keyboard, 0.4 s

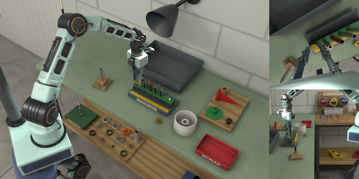R 7 1126 1180, 1 100 0, 66 0 -75, 41. Base. Camera 2025, -1 71 70, 100 1 0

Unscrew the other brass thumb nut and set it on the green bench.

> f7 x17
